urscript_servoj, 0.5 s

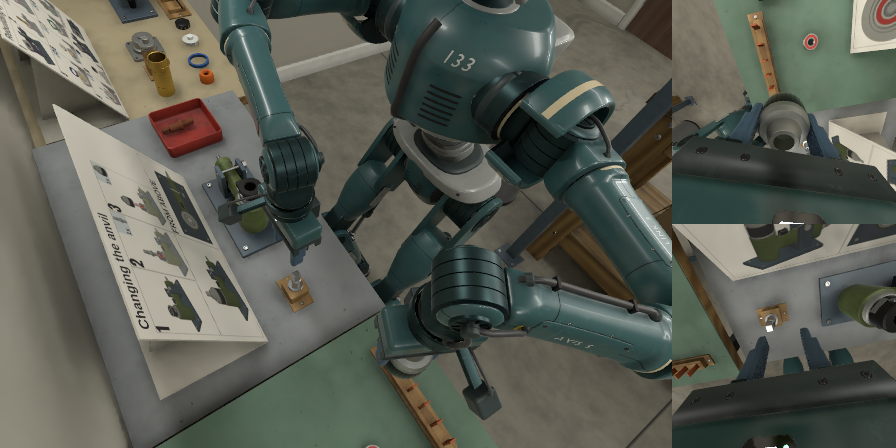R joints 102 -4 -102 77 -75 81 -102, 430 98 143, -1 -1 -100, 0 -100 1, 45. L joints 98 73 -82 112 98 -103 105, 394 348 214, 0 0 -100, 91 -42 0, 58. Torso joints 400. Base. Camera 602 387 737, -37 -40 -83, -83 54 11
servoj([1.7745, -0.0686, -1.7734, 1.3398, -1.3132, 1.4188, -1.7776]) # right
rq_move(151) # right
servoj([1.7023, 1.2727, -1.4350, 1.9520, 1.7082, -1.8032, 1.8313]) # left
rq_move(122) # left
set_torso([0.400])
set_base([0.000, 0.000, 0.0000])

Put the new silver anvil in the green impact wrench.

servoj([1.6938, -0.1598, -1.8193, 1.2482, -1.3682, 1.3560, -1.7724]) # right
servoj([1.7028, 1.2730, -1.4344, 1.9521, 1.7091, -1.8036, 1.8312]) # left
rq_move(145) # left
